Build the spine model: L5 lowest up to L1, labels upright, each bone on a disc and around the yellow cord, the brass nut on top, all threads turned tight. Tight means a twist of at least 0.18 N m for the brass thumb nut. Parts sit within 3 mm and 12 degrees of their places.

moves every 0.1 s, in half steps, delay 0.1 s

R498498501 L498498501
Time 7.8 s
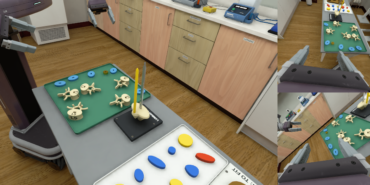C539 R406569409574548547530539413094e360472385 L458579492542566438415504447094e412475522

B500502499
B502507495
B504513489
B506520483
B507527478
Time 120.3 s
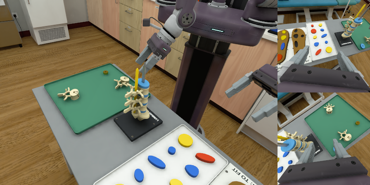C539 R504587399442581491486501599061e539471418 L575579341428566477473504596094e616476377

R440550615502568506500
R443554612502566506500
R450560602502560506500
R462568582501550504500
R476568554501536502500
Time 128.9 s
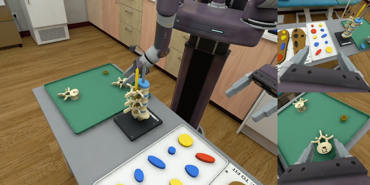C539 R489624426433574496495501600066e526514414 L575579341428566477473504596094e616475377

hold
hold
R500498503499500498479
hold
hold
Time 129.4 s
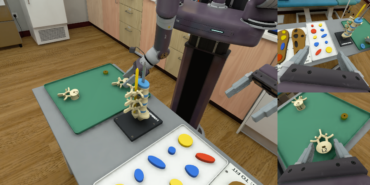C539 R489625426434575496495501600048e525514414 L575579341428566477473504596094e616475377

hold
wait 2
R500476500
R502450499500498500500
R504420489501494502500
R507398477500490503500
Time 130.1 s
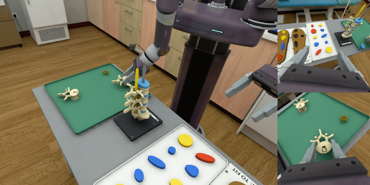C539 R490620426434575495494501600048e526509415 L575579340428566477473504596094e616475377

R512386460500486500500
R515386448500482500500
R518390438501478502500
R522392430500478503500
R524396426498478501500
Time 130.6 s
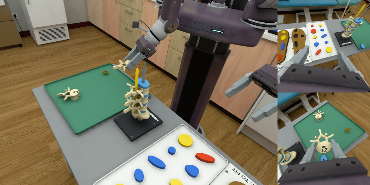C539 R494588412436575484477501597048e533473423 L575579341428566477473504596094e616476377

R523396424500476500500
R524398423500476500500
R526400419500478500500
R529412410500480500500
R531426403498480501500
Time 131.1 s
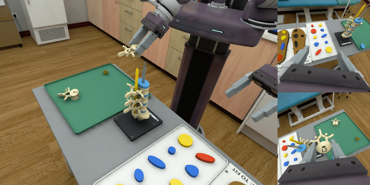C539 R501562391441575471458501591048e536453434 L575579341428566477473504596094e616475377

R531458403498482501500
R528486412500486500500
R521506436
R512514463497496500500
R505510486
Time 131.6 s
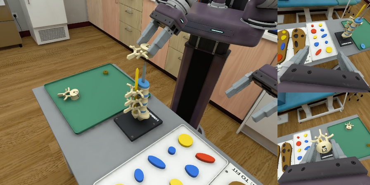C539 R507555370444575465448501585048e539454428 L575579340428566477473504596094e616475377

R502504499
hold
hold
R500498503
hold
hold
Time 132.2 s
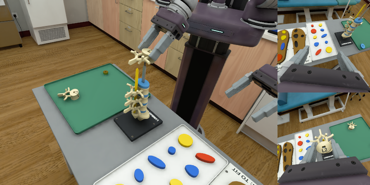C539 R508557368444575464447502585048e539456427 L575579340428566477473504596094e616475377

hold
hold
R498498504
hold
R499498506
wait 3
R498498501
R495500496
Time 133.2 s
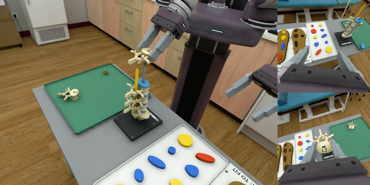C539 R508557368444575464447502585048e539455427 L575579341428566477473504596094e616475377

R492502496501500502500
R491502495
R492502496500500500500
R493504498
R497506500
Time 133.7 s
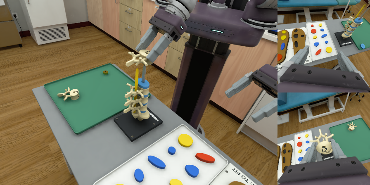C539 R506558366444575464447501585048e538457425 L575579340428566477473504596094e616475377

R498508501
R500508503
R500506503
hold
R500500503
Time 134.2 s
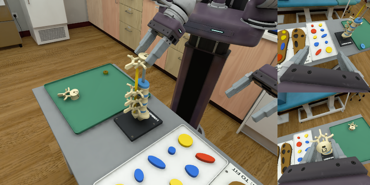C539 R506560366444575464447501585048e538458424 L575579341428566477473504596094e616475377

hold
hold
R500504503
R500516503
R500530503
R500548503
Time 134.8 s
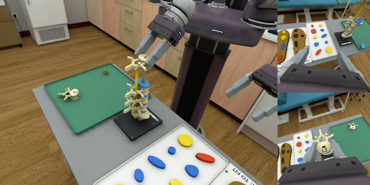C539 R506561366443574464447501585048e538459423 L575579341428566477473504596094e616475377

R498572504
R498594504
R492562499
R492536499500500500500
R492522499
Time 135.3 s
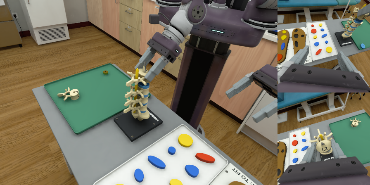C539 R507575366443574464447501585048e539468416 L576579340428566477473504596094e616476377

R493510498
hold
hold
hold
R498500501500500500500
hold
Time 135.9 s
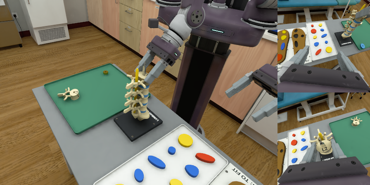C539 R507577366443574464447501585048e539471415 L575579341428566477473504596094e616475377

hold
hold
R500498503
hold
hold
hold
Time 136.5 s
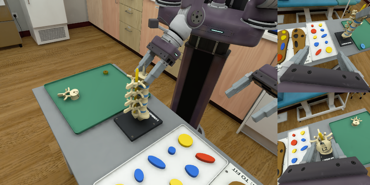C539 R507577366443574464447501585048e539471415 L575579340428566477473504596094e616475377

hold
R500498503500500500515
hold
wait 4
R511492511500500500497
R526486523500504500500
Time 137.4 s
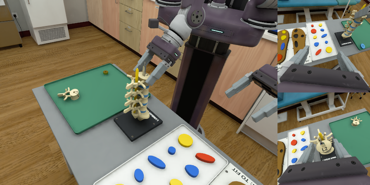C539 R507577367443574464447500585063e539471415 L575579340428566477473504596094e616475377

R537486545499522498500
R540494565499542498500
R526512576500558497500
R504532578502564496500
R488542570502564496500
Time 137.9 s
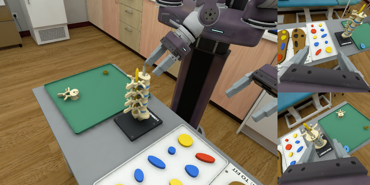C539 R515577381436575484478502597060e547469416 L575579341428566477473504596094e616475377

R481544563500566497500
R481544560500566497500
R482542559500564497500
R484542558499564496500
R486542557498564497500
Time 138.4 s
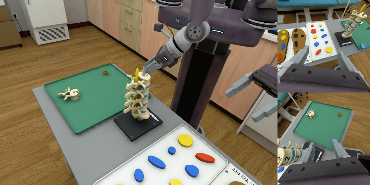C539 R510589397440577523537501593060e544479408 L575579340428566477473504596094e616475377

R486544557498564497500
R487548555498564497500
R489552549498562497500
R491558545499560498500
R494558535499552498500
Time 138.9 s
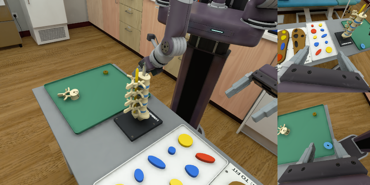C539 R507602410465579550583501556060e531489402 L575579341428566477473504596094e616475377

R497552522497540500500
R500542513497526500500
R502534506499512498500
R501518504
R500504503
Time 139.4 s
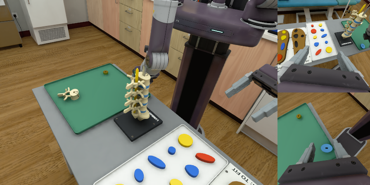C539 R507615414480579557595501532060e522502400 L575579341428566477473504596094e616475377

hold
hold
hold
R500500500498500501460
R500500500498500501460
R500498503500500500460
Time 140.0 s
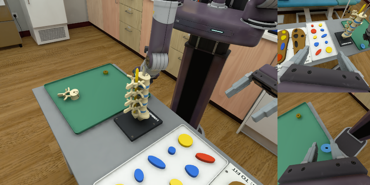C539 R507615414480580557595501532027e522502400 L575579341428566477473504596094e616475377

R500498503500500500480
hold
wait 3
R502520503
R504538505
R505544506
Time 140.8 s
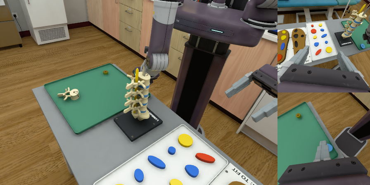C539 R507616414480580557595501532000e523504400 L575579341428566477473504596094e616475377

R504538505
R502522503
hold
hold
hold
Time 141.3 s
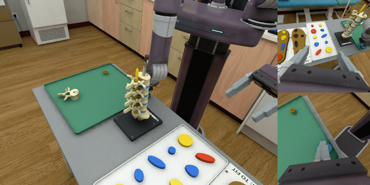C539 R508624414480580557595501532000e523511399 L575579341428566477473504596094e616475377

R500502503
R500506503
R498508501
R500508500
R500498503
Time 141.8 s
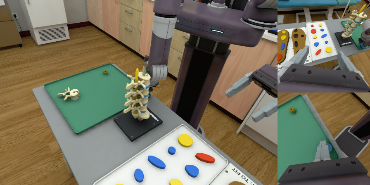C539 R508625414480580557595501532000e523512398 L575579341428566477473504596094e616475377

hold
R500500503
hold
hold
hold
R500500503500502500500
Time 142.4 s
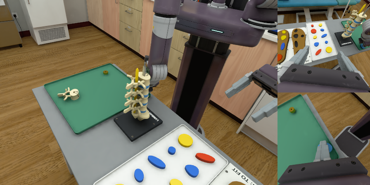C539 R508625414480580557595501532000e523512398 L575579341428566477473504596094e616475377

R498502504502502499500
R487502510
R475502517
R467502520
R466502521
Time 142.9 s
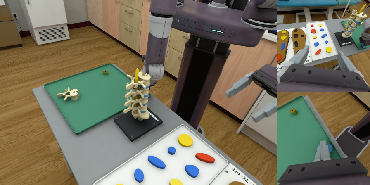C539 R505625416481579558595500531000e520513399 L575579341428566477473504596094e616475377

R466502521
R469502522
R469502522
R466502521
R466502521
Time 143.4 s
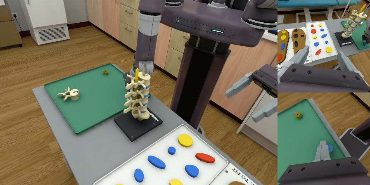C539 R496625421481579558595500531000e513512401 L575579341428566477473504596094e616475377

R467502520
R469502519
R473502518
R484502512
R492502506
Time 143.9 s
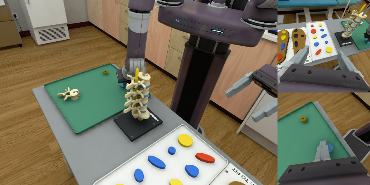C539 R489625425481579558595500531000e506512405 L575579341428566477473504596094e616475377

hold
hold
R500486503500504500540
R502470503500512500540
R504468502498522501540
R504476502498528501540
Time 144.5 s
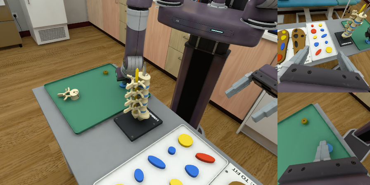C539 R488622426483579559596500527000e505509405 L575579341428566477473504596094e616475377

R502478503500522500540
R500476503502512499540
R500482503500506500527
R501492502500502500500
hold
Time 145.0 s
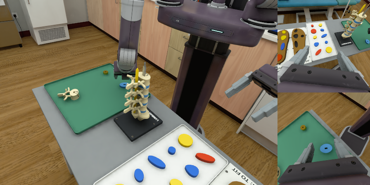C539 R488617426492580560599501512067e502504407 L575579341428566477473504596094e616475377

hold
R498500501
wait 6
R500498500
hold
R501500502
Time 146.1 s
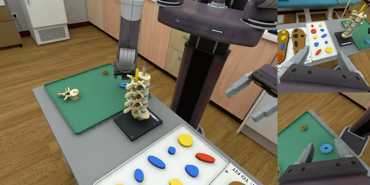C539 R488617425492579560599501512067e502504407 L575579341428566477473504596094e616475377

R501500502
R501502502
R503520500
R506542501
R504548502
R502542503
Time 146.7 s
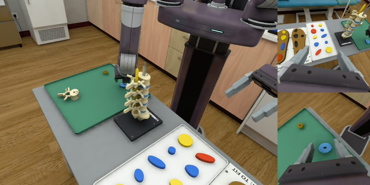C539 R489623425492579561599501512067e502509406 L575579341428566477473504596094e616475377

R502524503
R501508502
hold
hold
R500498503500500500479
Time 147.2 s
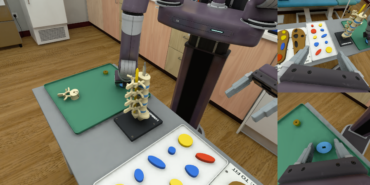C539 R489627425492579560599501512067e502515406 L575579341428566477473504596094e616475377

hold
hold
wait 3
R500476500
R502450499498496501500
R501422492500478500500
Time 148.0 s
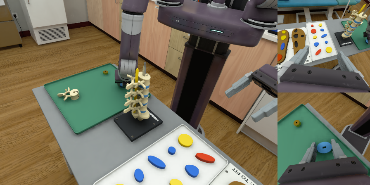C539 R489626425492579560599501512049e502513406 L575579341428566477473504596094e616475377

R501402482502458499500
R502398470502444499500
R506404462500438500500
R507414457501434502500
R509420453501432502500
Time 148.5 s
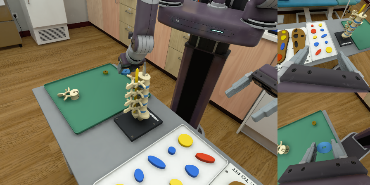C539 R490600418467580550584501554049e518485408 L575579341428566477473504596094e616475377

R509424450501432502500
R509426450500434500500
R511428449502434499500
R512430447501434502500
R514430446501434502500
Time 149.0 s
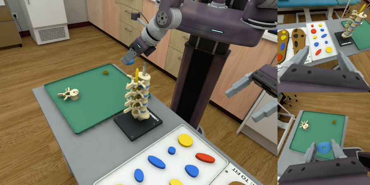C539 R493582405445580525542501591049e529471415 L575579341428566477473504596094e616475377

R516430445500434500500
R519430443499434498500
R522432437500434500500
R527438426498434501500
R530450418498436501500
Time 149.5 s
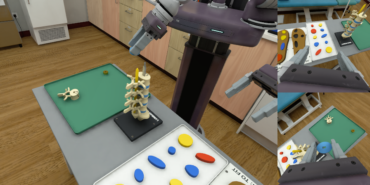C539 R498563389441580488482501598049e535456428 L575579341428566477473504596094e616475377

R535472415499442498500
R533494419499452498500
R524510439499470498500
R515514463
R506510485
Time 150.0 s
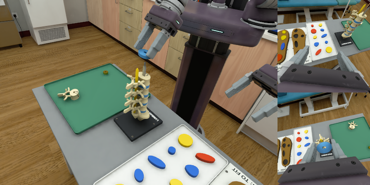C539 R507558368453579462439501579049e536455428 L575579340428566477473504596094e616475377

hold
hold
hold
R500500503
hold
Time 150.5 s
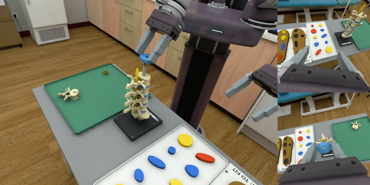C539 R507559366453579462439502579049e536456428 L575579341428566477473504596094e616475377

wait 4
R499498506
hold
hold
hold
R498498501498498501500
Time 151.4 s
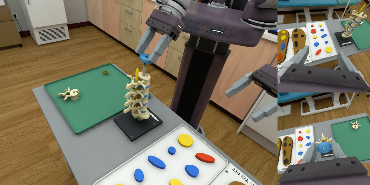C539 R507559367453579462439502579049e536456428 L575579341428566477473504596094e616475377

R497500500
R494502499
R494504499
R494504499
R497506502
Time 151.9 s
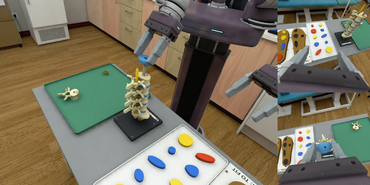C539 R506560366453579461438502578049e535457427 L575579341428566477473504596094e616475377

R500508503
R500508503
R500506503
R500502503
hold
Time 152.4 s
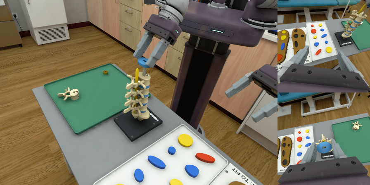C539 R506562366453579461438502579049e535458426 L575579341428566477473504596094e616475377

hold
R500506503
R500518503
R500528503
R500544503
R500560503
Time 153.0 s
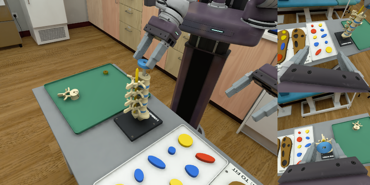C539 R506563366451577459438502579050e535461424 L576578341428566477473504596094e616475377

R496560501
R495522504500500500500
hold
R495500504
hold
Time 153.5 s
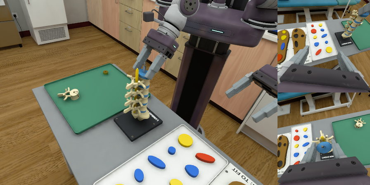C539 R506573366452579461438502579049e535466421 L575579340428566477473504596094e616475377

hold
R498498501500500500500
hold
hold
hold
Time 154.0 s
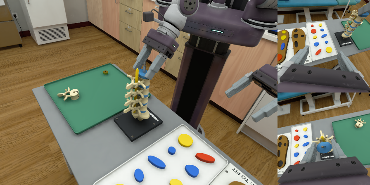C539 R506573366453579461438502579049e535466421 L575579341428566477473504596094e616475377

R500498503500500500500
hold
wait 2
R500498503500500500515
hold
hold
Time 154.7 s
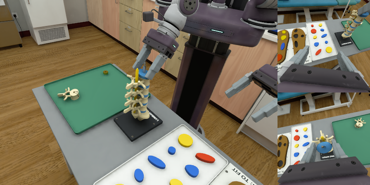C539 R506573366453579461438502579064e535466421 L575579341428566477473504596094e616475377

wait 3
R513492517
R527482535500502503500
R533472563501508502500
R526470586502514499500
R489480600502520496500
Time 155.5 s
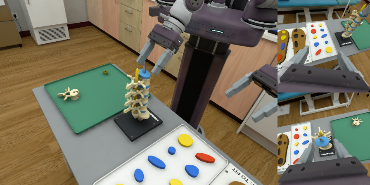C539 R511569372451579462440501580064e538462425 L575579340428566477473504596094e616475377

R443496600502526496500
R410516583502530499500
R394532559502530499500
R389542536503530500500
R387550521501532502500
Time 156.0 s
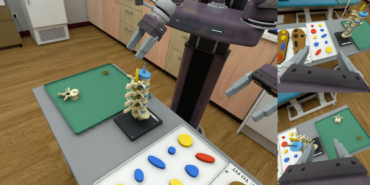C539 R493571395446580476462502592064e527461432 L575579341428566477473504596094e616475377

R387554514500530503500
R386552512500528503500
R387552511498526504500
R387552511499524506500
R386552510499516506500
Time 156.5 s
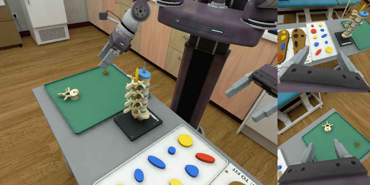C539 R463586398440580491487501599064e508477424 L575579341428566477473504596094e616475377

R389554507498506507500
R396562507498502507500
R409568507499500508500
R436572506499500508500
R465570504498500507500
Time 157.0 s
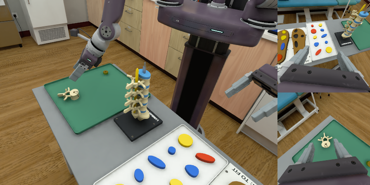C539 R438601399436577495492501600064e494493423 L575579341428566477473504596094e616475377

R484556502
R494538502500498503500
R500520503
hold
hold
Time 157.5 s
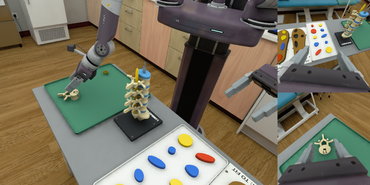C539 R432614399434575494492500600064e490507422 L575579341428566477473504596094e616475377

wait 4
R502498499
hold
hold
hold
R504522499
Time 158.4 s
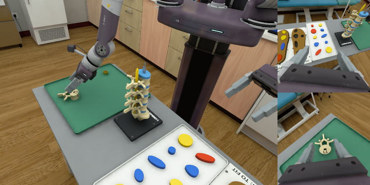C539 R433614399434575494492501600064e490507422 L575579341428566477473504596094e616475377

R506544498
R504550499
R503542500
R502524503
hold
